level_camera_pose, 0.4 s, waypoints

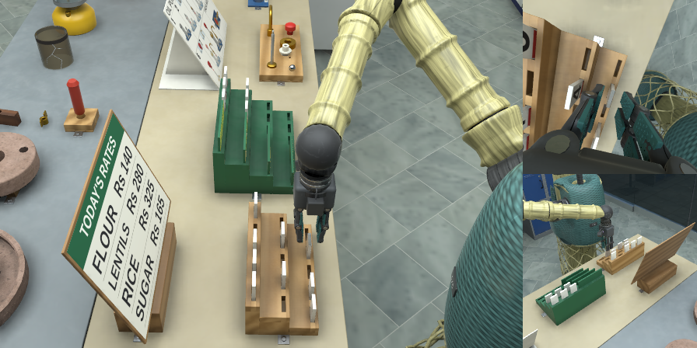R 122 920 814, 1 100 0, 100 -1 0, 30. Camera 1027, 1 68 73, 100 -2 0
R531730453501600500600499500030

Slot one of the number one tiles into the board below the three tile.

R531731453501600500600499500030
